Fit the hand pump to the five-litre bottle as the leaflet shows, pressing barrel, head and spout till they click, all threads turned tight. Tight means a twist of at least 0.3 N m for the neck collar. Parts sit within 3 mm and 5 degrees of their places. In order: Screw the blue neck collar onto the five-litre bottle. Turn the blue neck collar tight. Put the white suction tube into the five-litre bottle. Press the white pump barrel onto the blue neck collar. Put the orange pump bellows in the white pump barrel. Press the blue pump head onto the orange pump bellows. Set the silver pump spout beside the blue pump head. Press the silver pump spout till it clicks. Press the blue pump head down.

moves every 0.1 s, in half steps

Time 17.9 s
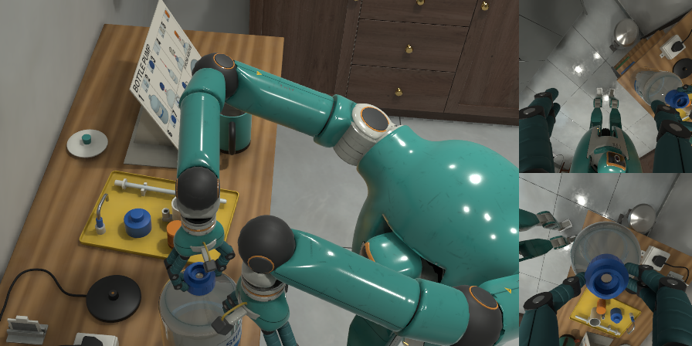C546 R484769441500600500404500473050t500467645i512534646m488533646e488711516 L510731384499600500438500578126t500575645i512426647m488426647e579701376

R501504497501602497500
R501506497500602500500
R499506498500602500500
R499504498499600498500e505486497
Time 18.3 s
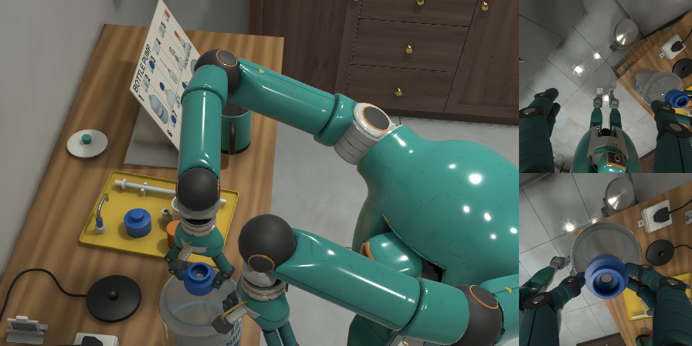C546 R484769441499600500412500547050t500467645i512534646m488533646e490709516 L510730385499600500438500578126t500575645i512426647m488426647e579701377

R499506498501602497500
R499506498501598497500
R499504498499582498500
R499504498500560500500e506488499
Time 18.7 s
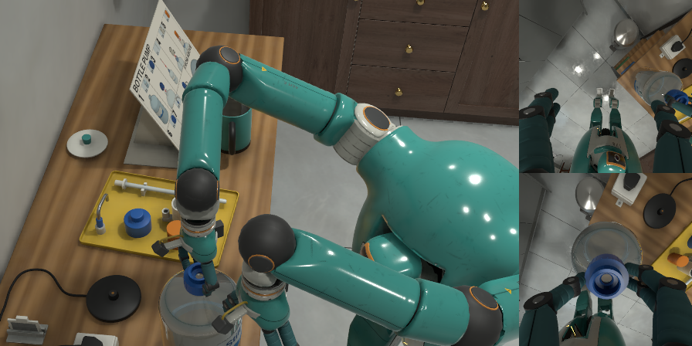C546 R484769441500600500454500589050t500467645i512534646m488533646e491706515 L510730385499600500438500578126t500575645i512426647m488426647e579701376

R499504498500532500500
R499504498499512498500
hold
hold
Rt500524493i500479495m500479495
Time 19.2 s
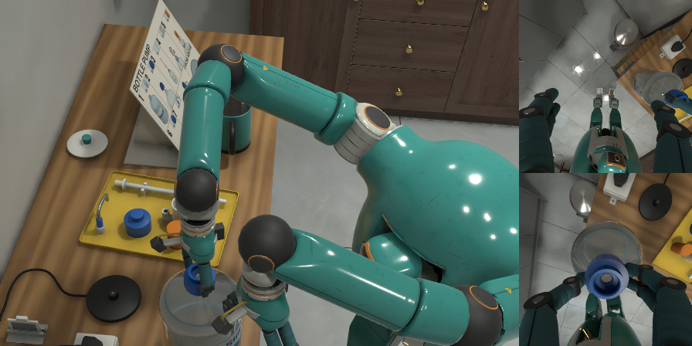C546 R484769441500600500468500595050t500467645i512534646m488533646e491705515 L510730385499600500438500578126t500575645i512426647m488426647e579701376

R499502498t500508499i500493499m500493499
Rt500499500i500501500m500501500
R499504498500496500500t500498500i500502500m500502500
R500504500500476500500t500497500i500503500m500503500
R500502500500450500500t500496500i500504500m500504500
R500500500498424501500t500493500i500506500m500507500
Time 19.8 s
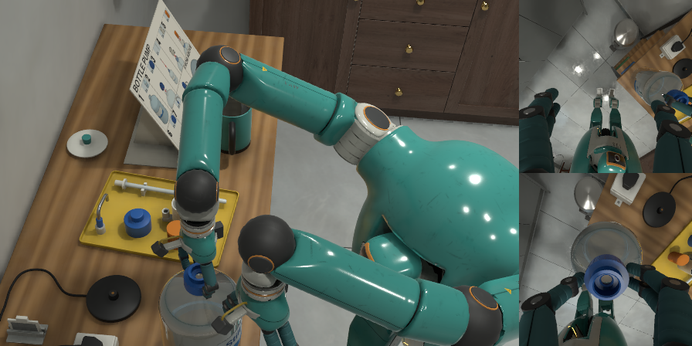C546 R484770441500600501456499590056t500463645i512537646m488537646e491706515 L510730384499600500438500578126t500575645i512426647m488426647e579701376

R503500501498404501500m500505500
R501500502500398500500i500503500e497508502
R501500502501396502500
R501500502501396502500
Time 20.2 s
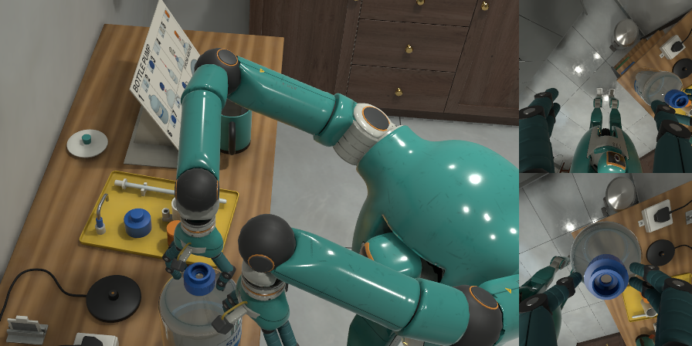C546 R484770441500600500404500529067t500457645i512542646m488542646e490708516 L510730385499600500438500578126t500575645i512426647m488426647e579701376

R499502503500396500500
R498500501500396500500e497510502
R498500501501396502500
R500500500501396502500
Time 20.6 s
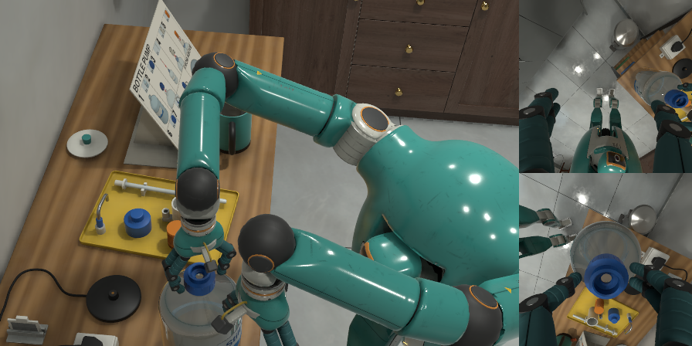C546 R484769442499600500413499452068t500457645i512542646m488542646e489711516 L510730385499600500438500578126t500575645i512426647m488426647e579701377

R499504503500396500500
R498500501500394500500e497508502
R498500501500396500500
R498500501500396500500
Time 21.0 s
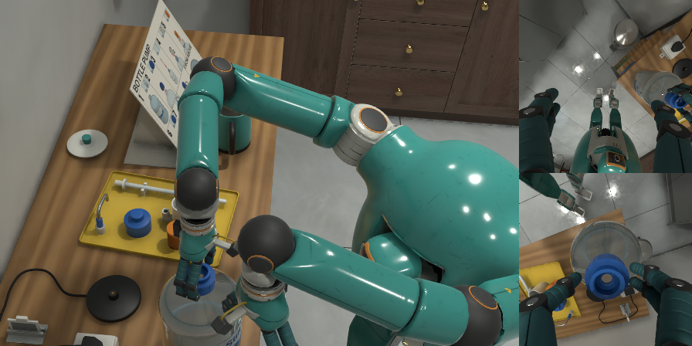C546 R484770442500600500474500404068t500457645i512542646m488542646e487714517 L510731385499600500438500578126t500575645i512426647m488426647e579701376

R498500501501396502500
R497500499501396502500e497508499
R497502499500396500500
R499500498498396501500
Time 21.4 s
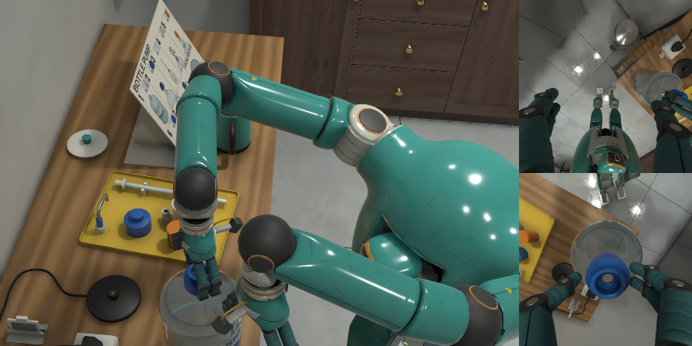C546 R484770442500600500550500414068t500457645i512542646m488542646e487717516 L510730384499600500438500578126t500575645i512426647m488426647e579701376

R499500498499394503500e497508499
R499500498501394502500
R499500498501396502500
R499502498500396500500e496508498
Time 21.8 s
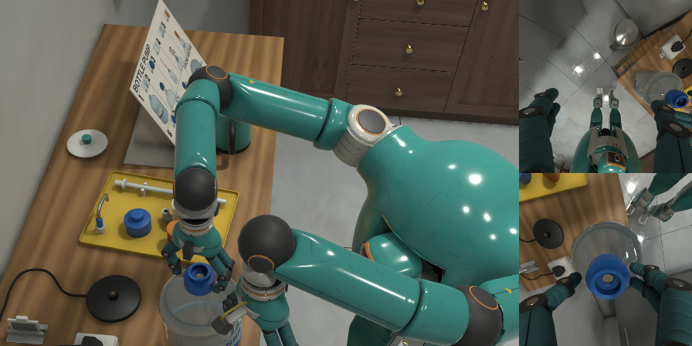C546 R483770441500600500597500476068t500457645i512542646m488542646e486719516 L510730384499600500438500578126t500575645i512426647m488426647e579701376

R501502497500396500500
R501500497501396502500
R502498499499396503500
R502500499500396500500e499506498
